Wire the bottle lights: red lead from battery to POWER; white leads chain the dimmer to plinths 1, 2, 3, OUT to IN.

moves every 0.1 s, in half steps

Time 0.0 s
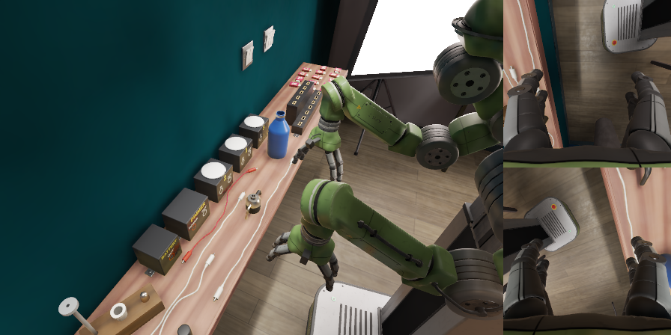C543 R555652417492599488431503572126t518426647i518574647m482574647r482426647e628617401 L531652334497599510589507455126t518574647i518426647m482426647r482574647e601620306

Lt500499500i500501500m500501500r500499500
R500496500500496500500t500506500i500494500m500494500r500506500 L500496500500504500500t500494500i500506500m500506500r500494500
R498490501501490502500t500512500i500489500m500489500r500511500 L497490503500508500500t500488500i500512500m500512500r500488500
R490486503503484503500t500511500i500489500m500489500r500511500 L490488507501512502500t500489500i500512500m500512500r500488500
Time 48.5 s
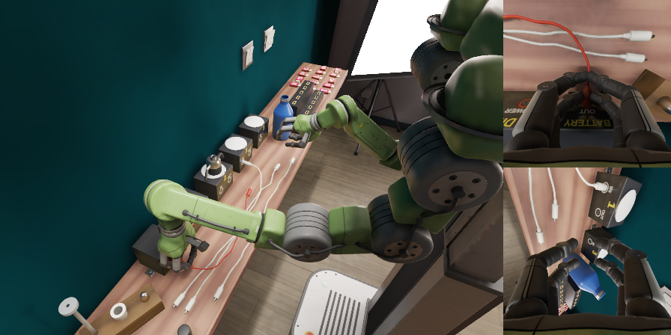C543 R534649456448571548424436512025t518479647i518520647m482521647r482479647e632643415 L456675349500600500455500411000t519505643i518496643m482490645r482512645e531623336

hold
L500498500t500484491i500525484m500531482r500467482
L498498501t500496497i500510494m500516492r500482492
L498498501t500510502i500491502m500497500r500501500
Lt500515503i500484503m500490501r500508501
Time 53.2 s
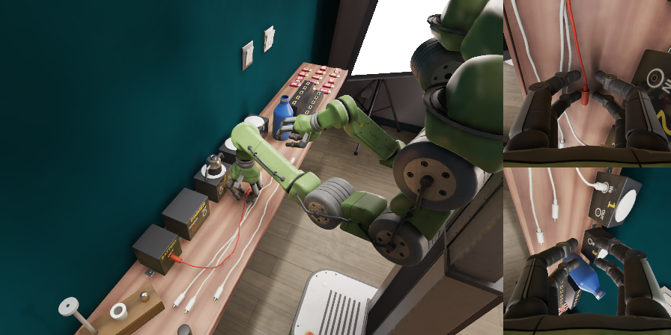C543 R534649456448571548424436512025t518479647i518520647m482521647r482479647e632643415 L498683415500600500406500534020t519518646i518483646m482483646r482517646e548625358

L502514499t500491497i500512496m500512496r500488496
L501510497t500481492i500526488m500526488r500474488
Lt500482492i500526488m500525488r500475488
Lt500480490i500528483m500534480r500466480
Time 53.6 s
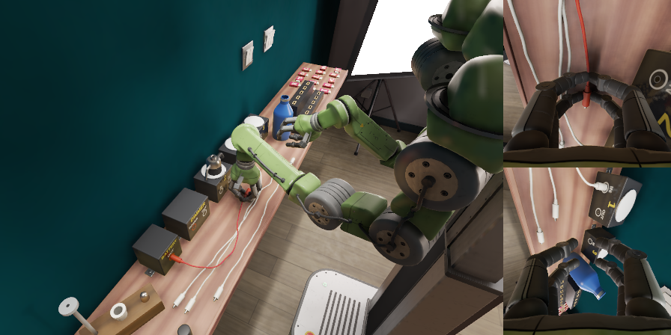C543 R534649456448571548424436512025t518479647i518520647m482521647r482479647e632643415 L498684416500600500406499534000t519507642i518496641m482488644r482512644e548626358

Li500524485r500466480
Lm500534480
Lt500483490
Li500525484
Lr500466480
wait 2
L505486496
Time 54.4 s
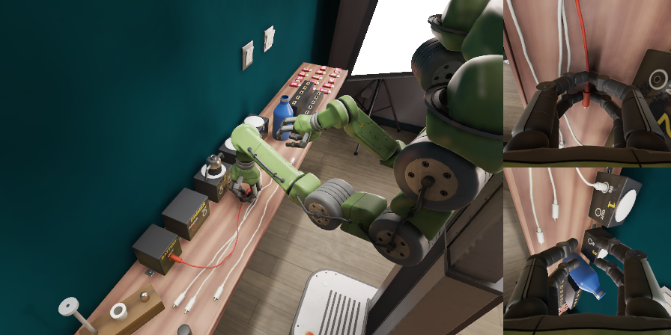C543 R534649456448571548424436512025t518479647i518520647m482521647r482479647e632643415 L497684416500600500406499534000t519506642i518496642m482488644r482511644e548626357

L507462492500498500500
L515434484500494500500t500482490m500535479r500466479
L526418470500488500500
L541414452500478500500
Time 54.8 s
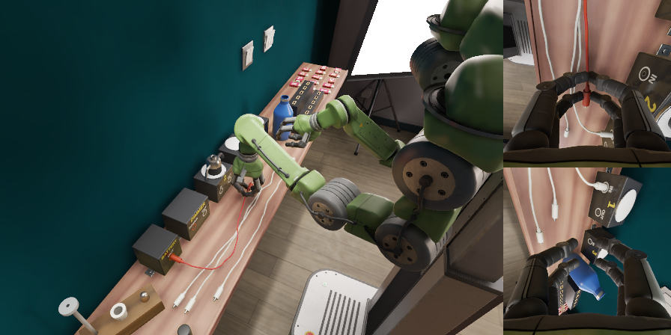C543 R534650456448571547424436512025t518479647i518520647m482521647r482479647e632643415 L500672412499600501405499530000t519506643i518496642m482489645r482511645e551623354

L553418435499468498500i500526484r500465479
L557434420499458498500
L555454410497450499500i500526483
L549474408496446497500m500535478r500465478
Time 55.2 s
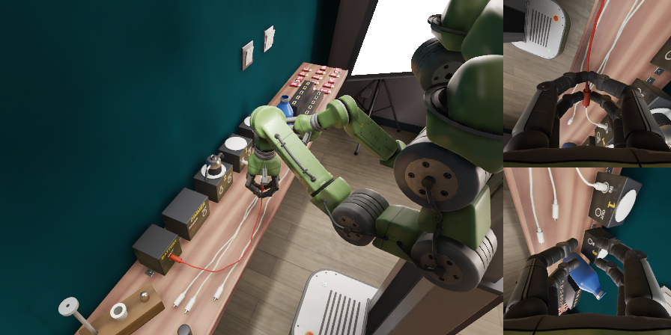C543 R534649456448571547424436512025t518479647i518520647m482521647r482479647e632643415 L512658396499600501400499501000t519506643i518496642m482489645r482511645e562619341

L541490410498442496500t500481489i500526483
L531502417499442498500
L522510421497442499500
L510516427496442497500
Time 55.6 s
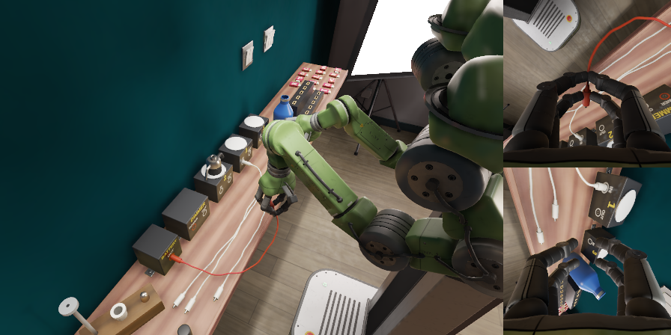C543 R534649455448571547424436512025t518479647i518520647m482521647r482479647e632643415 L519657378499600501409500460000t519506643i518496642m482489645r482511645e573621329

L497522433496442497500
L479528441497442499500e515514490
L462532452500444500500e501512502
Re498502501 L436536464500446500500e475514516
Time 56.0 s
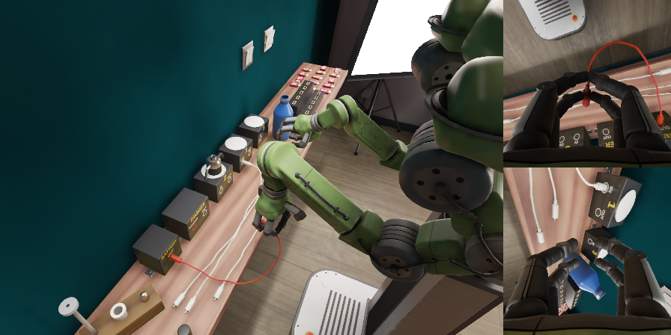C543 R534649455448571548424436512025t518479647i518520647m482521647r482479647e632644415 L514663365500600501434500425000t519506643i518496642m482489645r482511645e576625327

L413540475498450501500e448512527
L403538491498460501500
L403534506499472503500
L414528514499482503500
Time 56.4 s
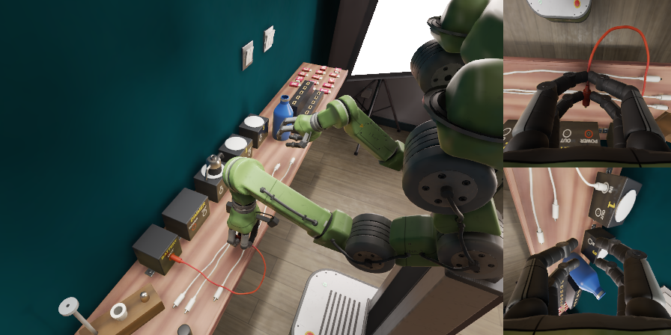C543 R534649455448571548424436512025t518479647i518520647m482521647r482479647e632644415 L495671363501600500460500409000t519506643i518496642m482489645r482511645e562628333

L429522518501490502500
L447516519
L464510517
L483504510
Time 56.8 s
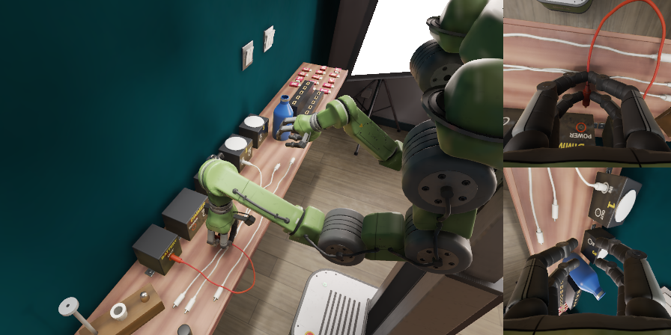C543 R534649456448571548424436512025t518479647i518520647m482521647r482479647e632644415 L482675366501600500464500407000t519506643i518496642m482489645r482511645e551629338

L495500504
hold
hold
hold
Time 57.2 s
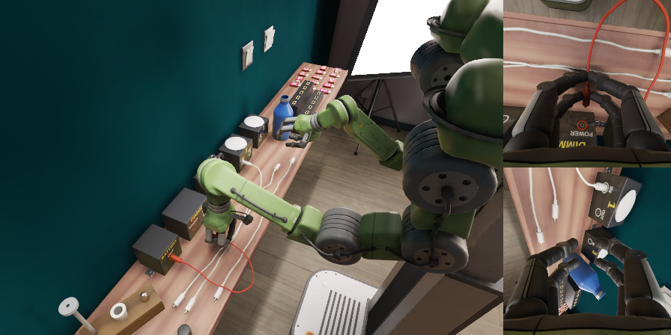C543 R534649455448571548424436512025t518479647i518520647m482521647r482479647e632644415 L481676367500600500464500407000t519506643i518496642m482489645r482511645e550630338

hold
L495498503
L486498509
L476498514500502500500
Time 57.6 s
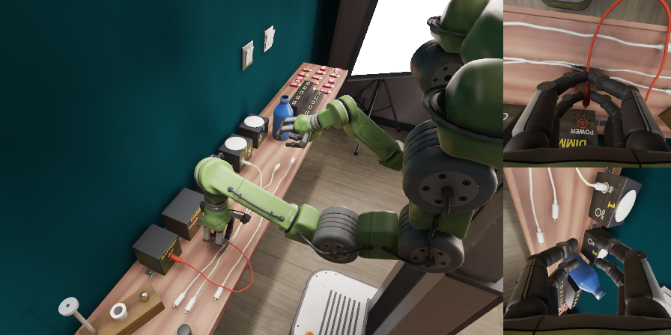C543 R534649455448571548424436512025t518479647i518520647m482521647r482479647e632644415 L479676368500600500463500407000t519506643i518496642m482489645r482511645e549629339

L467498518
L467498518
L470498516
L477498511
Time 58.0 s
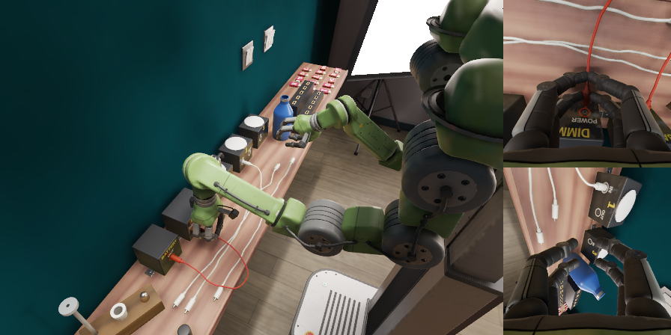C543 R534650456448571548424436512025t518479647i518520647m482521647r482479647e632644415 L471676372500600500463500407000t519506643i518496642m482489645r482511645e542628342

L482498509
L484496508
L484496508
hold
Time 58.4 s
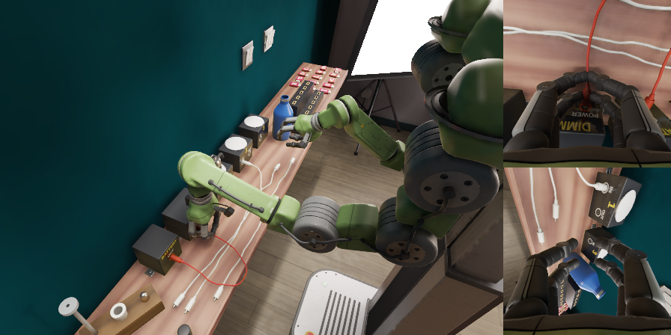C543 R534649455448571548424436512025t518479647i518520647m482521647r482479647e632644415 L469675373501600500463500407000t519506643i518496642m482489645r482511645e538627344

L489498505m500536478
hold
hold
Lr500464478
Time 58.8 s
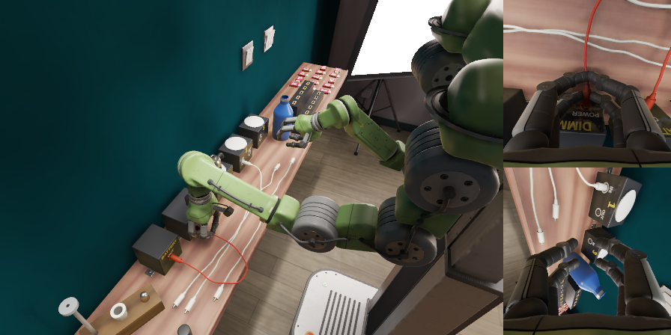C543 R534649455448571548424436512025t518479647i518520647m482521647r482479647e632644415 L469675374501600500463500407000t519506643i518496642m482489645r482511645e538627344

hold
L490496502
L485496505
hold
L486496504499502503500
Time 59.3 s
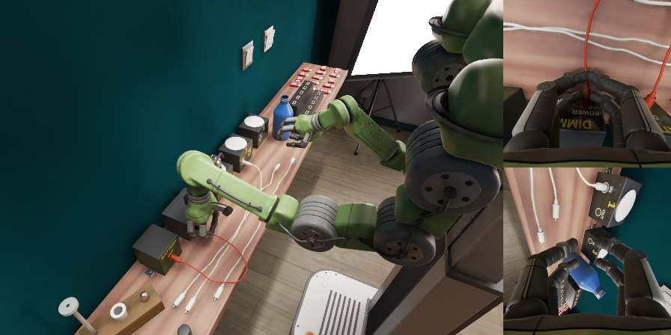C543 R534649455448571548424436512025t518479647i518520647m482521647r482479647e632644415 L468675374501600500463500407000t519506643i518496642m482489645r482511645e537626344

Li500527483
hold
L498500501500500500500
hold
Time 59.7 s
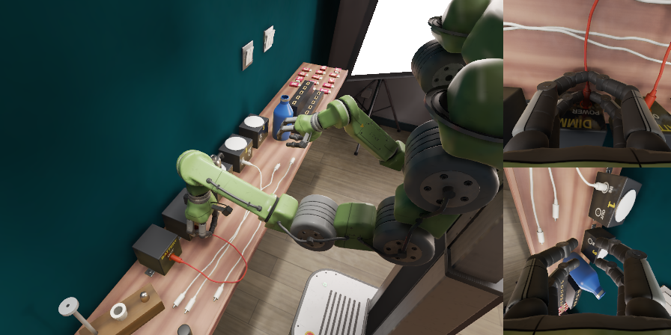C543 R534649455448571548424436512025t518479647i518520647m482521647r482479647e632644415 L468675374501600499462500407000t519506643i518496642m482489645r482511645e537626344

hold
L498500501
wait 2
L502500499
L504500498
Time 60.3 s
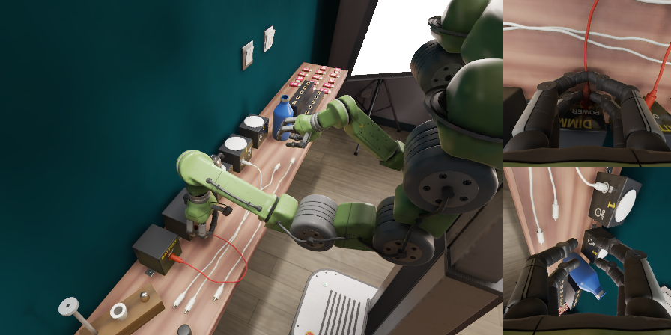C543 R534649455448571548424436512025t518479647i518520647m482521647r482479647e632644415 L468675374500600499462500407000t519506643i518496642m482489645r482511645e537626344

L505502497
hold
hold
hold
hold
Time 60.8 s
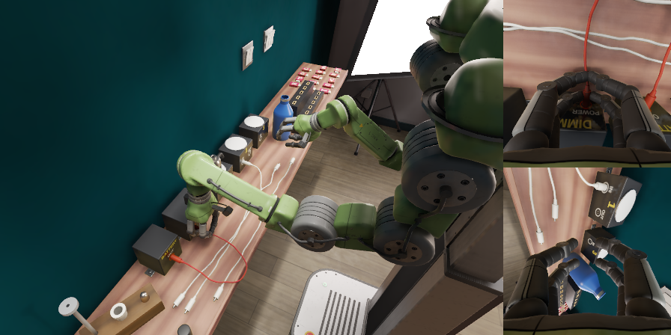C543 R534649456448571548424436512025t518479647i518520647m482521647r482479647e632644415 L468675374500600499462500407000t519506643i518496642m482489645r482511645e538626344

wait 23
L504500498t500482490i500525484m500535479r500465479
L502500499t500491495i500514492m500523488r500477488
Lt500506501i500495501m500503498r500497498
Lt500514503i500484504m500492501r500508501
L502498499i500484504m500491501r500510501
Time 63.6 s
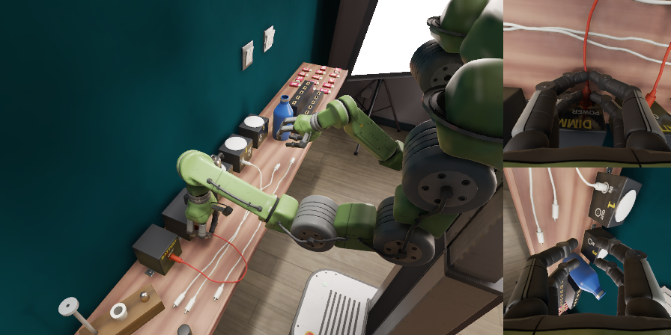C543 R534649455448571548424436512025t518479647i518520647m482521647r482479647e632644415 L468675374500600499462500407003t519511644i518492643m482487645r482513645e537626344

L502496499m500490501r500510501
L502490499m500495501r500505501
L502484499500498500500m500499501r500501501
L503472496500490500500r500499500
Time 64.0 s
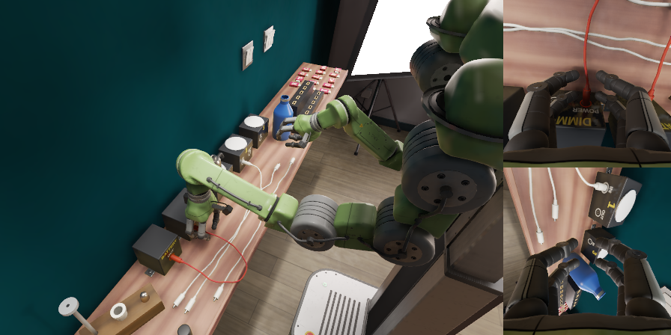C543 R534649456448571548424436512025t518479647i518520647m482521647r482479647e632644415 L468674374501600499463500407024t519520646i518480646m482478647r482522647e537626344

L506464493500480500500m500501500r500499500
L511460486501468502500
L515458475500458504500
L521466461500452504500
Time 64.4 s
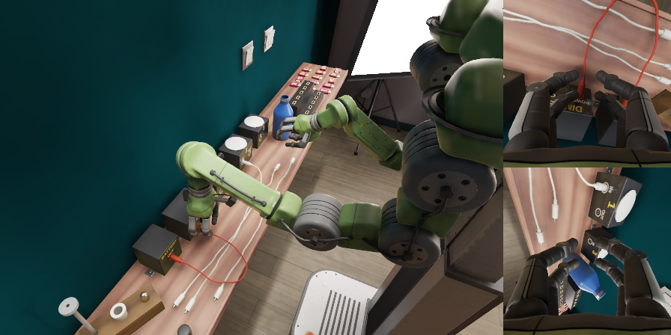C543 R534650456448571548424436512025t518479647i518520647m482521647r482479647e632644415 L470666371499600500485499401024t519520646i518480646m482479647r482521647e539624343

L524476449500448504500
Re498502501 L525486441501444502500e534500473
L526494439501444502500e534500473
Re498502501 L525500437501444502500e536498474
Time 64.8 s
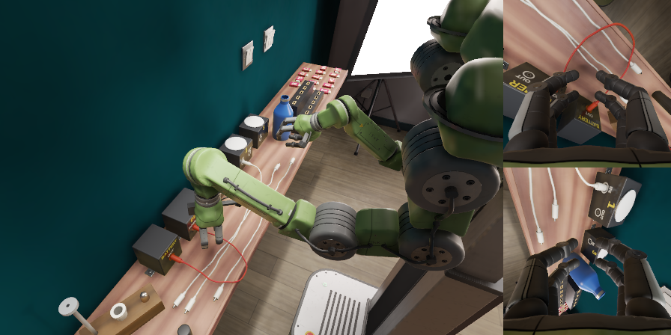C543 R534649455448571548424436512025t518479647i518520647m482521647r482479647e632644415 L475662359496600500525501403024t519520646i518480646m482479647r482521647e547625337

L525502435502444499500e531502476
Re498504501 L525506435501444497500e529498477
L522510439501444497500e523502483
Re500496500 L519518447501448497500e517512485
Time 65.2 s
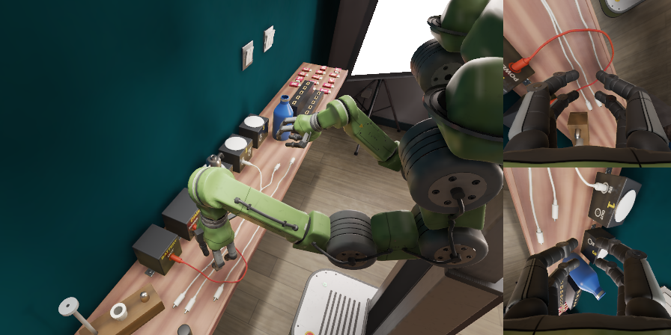C543 R534649455448571547424436512025t518479647i518520647m482521647r482479647e631645415 L480663345497600500563502422024t519520646i518480646m482479647r482521647e553625332

L516524455500452496500e513516490
L511532466500458496500e509516491
Re502496499 L506536475501464497500e506524495
L504534485500472500500
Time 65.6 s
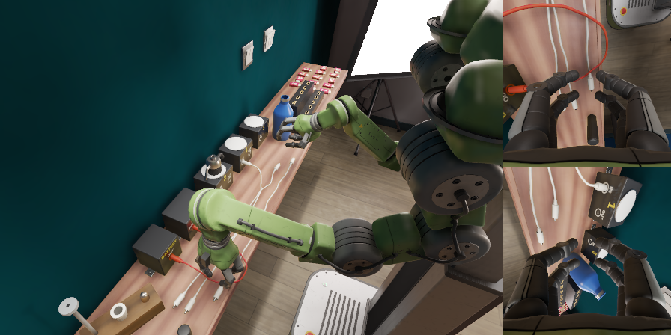C543 R534649455448571548424436512025t518479647i518520647m482521647r482479647e632644415 L482670337500600500585500447024t519520646i518480646m482479647r482521647e556629330

L501528493500480500500
L503518496500490500500
hold
L503500501
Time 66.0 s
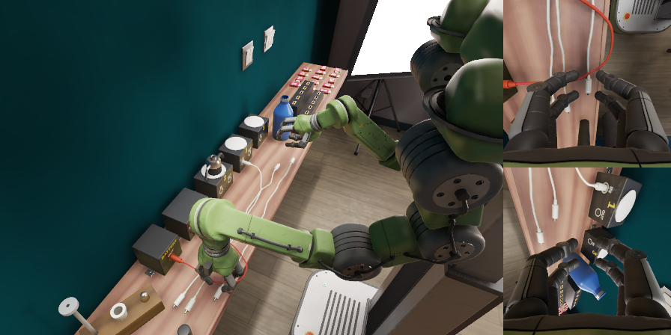C543 R534649455448571548424436512025t518479647i518520647m482521647r482479647e632644415 L482674336500600500589500455024t519520646i518480646m482479647r482521647e556632330

hold
L502498499
L496498491498498501500
L488500479
L480508472
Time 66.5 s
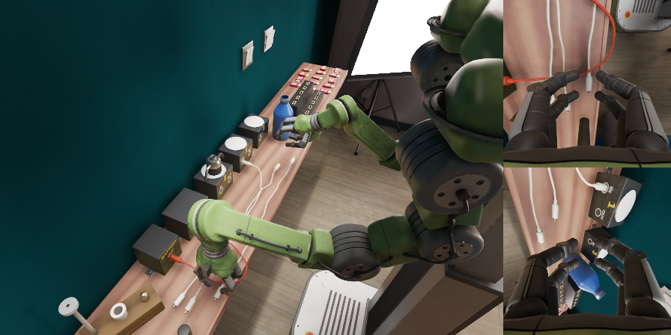C543 R534649456448571548424436512025t518479647i518520647m482521647r482479647e632644415 L481675334500600500590500456024t519520646i518480646m482479647r482521647e555632329

L478516468500498500500
L484526476
L491532486
L499528494
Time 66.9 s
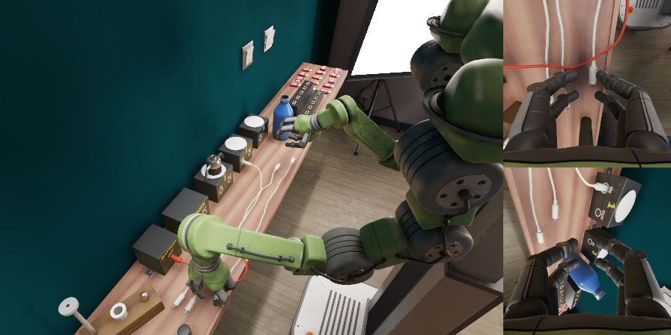C543 R534649455448571548424436512025t518479647i518520647m482521647r482479647e632644415 L477680329500600500590500457024t519520646i518480646m482479647r482521647e552634328

L502520499
L505510506
L508506512
L511500519
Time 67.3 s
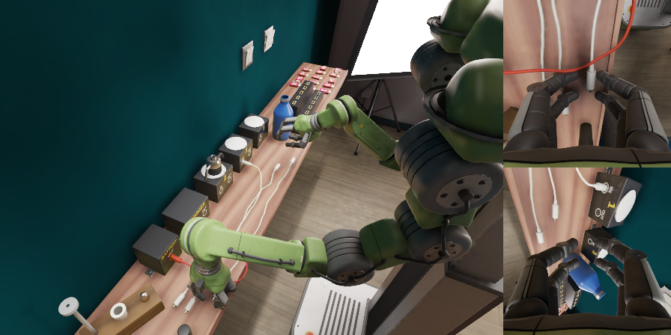C543 R534649455448571548424436512025t518479647i518520647m482521647r482479647e632644415 L477683330500600499590500457024t519520646i518480646m482480646r482521647e553636329

L514500524
L515500526
L516500524
L511500519i500499500
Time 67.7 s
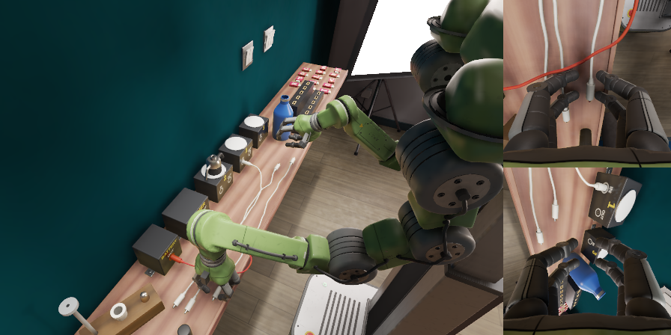C543 R534649455448571548424436512025t518479647i518520647m482521647r482479647e632644415 L480683335500600499590500457024t519520646i518480646m482480646r482521646e555636330

L509500514
Li500499501
hold
hold
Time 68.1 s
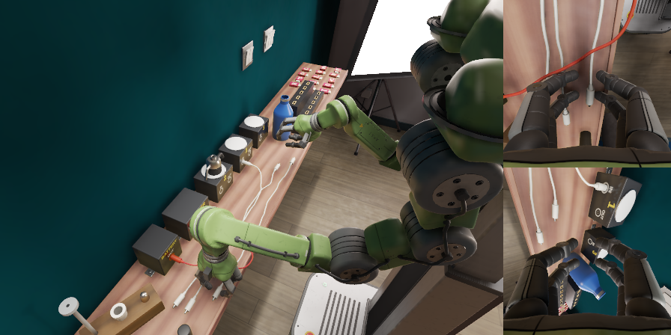C543 R534649455448571548424436512025t518479647i518520647m482521647r482479647e632644415 L481683337500600500590500457025t519520646i518480646m482480646r482521647e556637330

L502504499t500499500i500502500m500502500r500498500
L501506502t500493498i500510497m500510497r500490497
L503510501t500485494i500522491m500522491r500478491
L502510499t500477489i500533483m500533483r500466483
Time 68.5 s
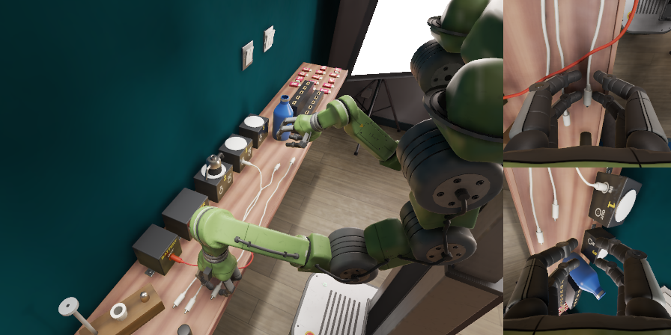C543 R534649455448571548424436512025t518479647i518520647m482521647r482479647e632644415 L481684337500600500590500457010t519514644i518488644m482487644r482513644e556637330

L499508498t500477489i500531482m500532481r500467481
Lt500486493i500520489m500528485r500471485
Lt500492497i500512495m500521491r500478491
Lt500485493i500521488m500529484r500469484
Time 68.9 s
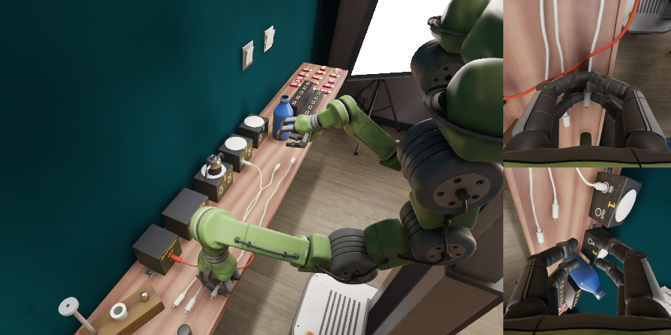C543 R534649456448571548424436512025t518479647i518520647m482521647r482479647e632644415 L481684337500600499590500457000t519507642i518496641m482489643r482512643e556637330

L502506499t500483491i500523486m500532482r500467482
Li500524485m500533481r500466481
Lt500482490i500525484r500466480
Lm500533480
Lr500465480
Lm500534480
Li500526483
Re500498500 Le497512499
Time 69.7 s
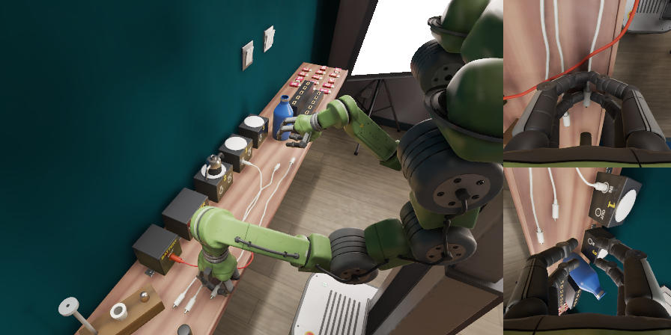C543 R534649456448571548424436512025t518479647i518520647m482521647r482479647e632644415 L481684337499600499590500457000t519506643i518496642m482489644r482512644e556637330

Re500496500 Le496520500
Lt500481489
L504500498
L510484493502502499500
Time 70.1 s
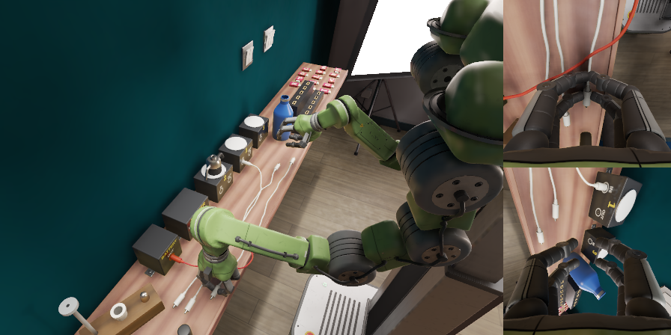C543 R534649456448571548424436512025t518479647i518520647m482521647r482479647e632643415 L481683337499600499590500457000t519506643i518496642m482489645r482512644e555639330

Re500498500 L525470488500508500500m500535479r500465479e516500497
L552464480501514502500
L578472483502524504500m500535478
L595482504502538504500
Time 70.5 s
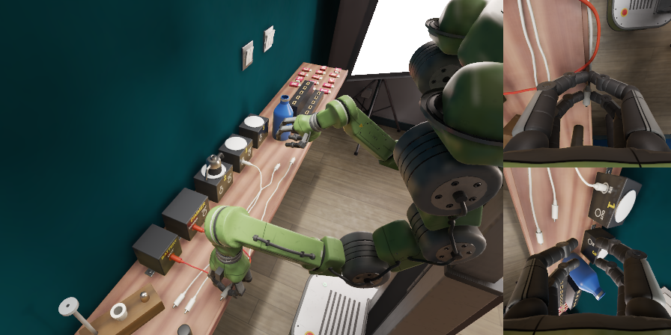C543 R534649455448571548424436512025t518479647i518520647m482521647r482479647e632643415 L491678334498600500585502447000t519506643i518496642m482489645r482512645e565639329

L594490535501548502500
L578494567498552501500
L563494590498554501500
L557494601499554498500
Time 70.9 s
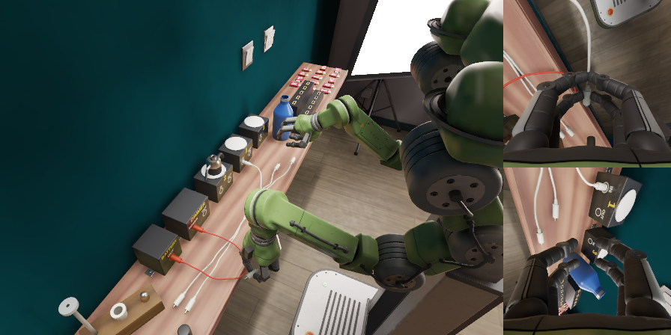C543 R534649455448571548424436512025t518479647i518520647m482521647r482479647e632643415 L508676347496600501560503420000t519506643i518496642m482489645r482512645e580638326

L558492603499554498500
L504504498501500497500
hold
R502500499
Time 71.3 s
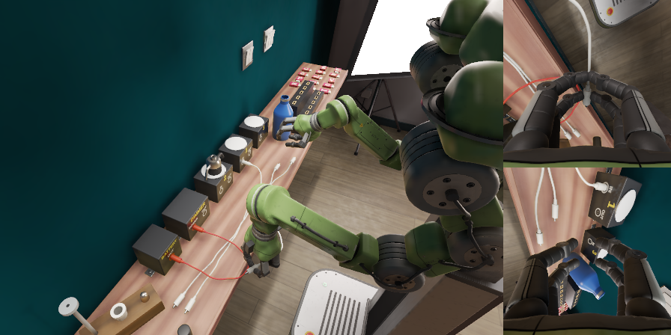C543 R534649455448571548424436512025t518479647i518520647m482521647r482479647e632643415 L507675347495600501559503420000t519506643i518496642m482489645r482512645e580638326

hold
hold
L500498500500500500500
hold
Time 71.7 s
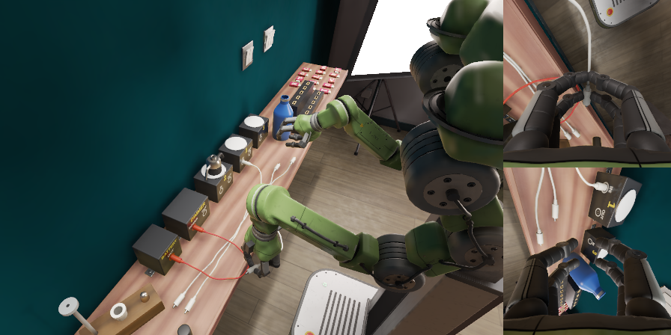C543 R534649456448571548424436512025t518479647i518520647m482521647r482479647e632643415 L507675347496600501559503420000t519506643i518496642m482489645r482512645e580638326

hold
L502500499
R500498500 L500500500 B499500500
R495498503 L495500503 B497500500
R489500505 L489498505 B494500500
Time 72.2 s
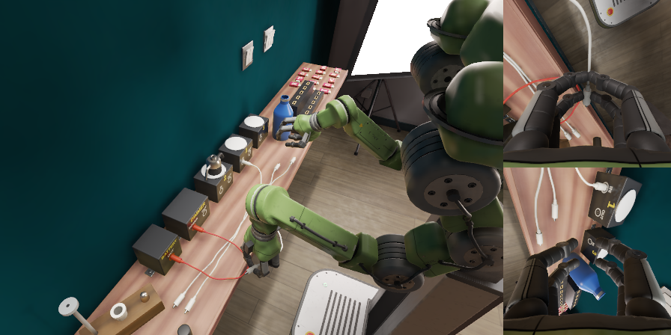C543 R533649456448571548424436512025t518479647i518520647m482521647r482479647e632643414 L507675347496600501559503420000t519506643i518496642m482489645r482512645e580638326

R487498506 L486498507 B491500500
R484498508 L484498508 B489500500
R482498509 L482498509 B487500500
R478498510 L478498510 B486500500
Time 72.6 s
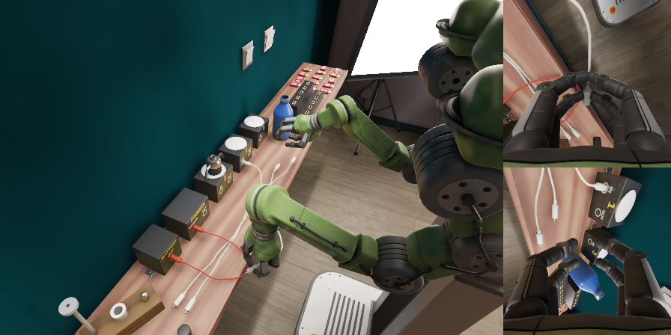C543 R534649455448571548424436512025t518479647i518520647m482521647r482479647e631644413 L507675347496600501559503420000t519506643i518496642m482489645r482512645e579638326

R477498511 L477500513 B485500500
R477500511 L477500513 B485500500
R478500510 L477498511 B486500500
R480498509 L480498509 B488500500
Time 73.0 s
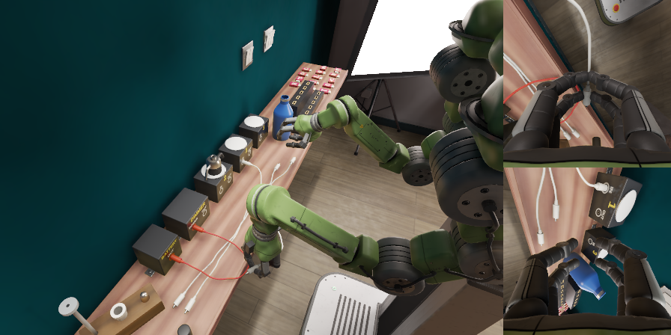C543 R534649455448571548424436512025t518479647i518520647m482521647r482479647e631644411 L508675347496600501560503420000t519506643i518496642m482489645r482512645e579638325

R482498509 L484498508 B489500500
R486500507 L486498507 B491500500
R492500506 L491500504 B494500500
L496500502
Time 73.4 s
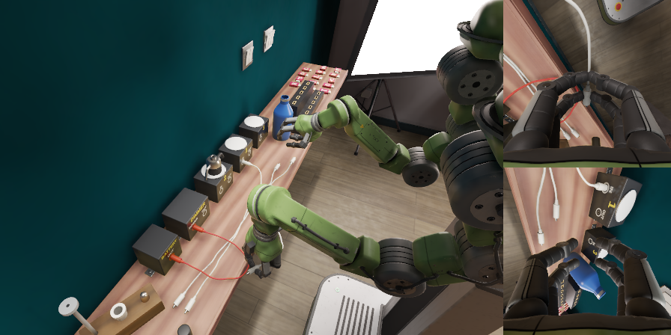C543 R534649455448571548424436512025t518479647i518520647m482521647r482479647e631644410 L508675347496600501560503420000t519506643i518496642m482489645r482512645e580638324

hold
hold
hold
hold
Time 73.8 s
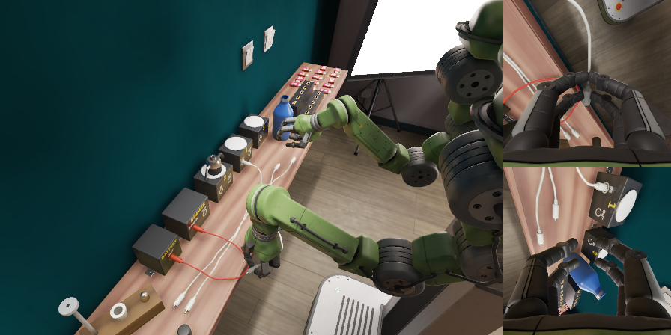C543 R534650456448571548424436512025t518479647i518520647m482521647r482479647e631644410 L507675347496600501559503420000t519506643i518496642m482489645r482512645e579638324

hold
L513498514500510500500
L525496530499520498500
L537496549499532498500
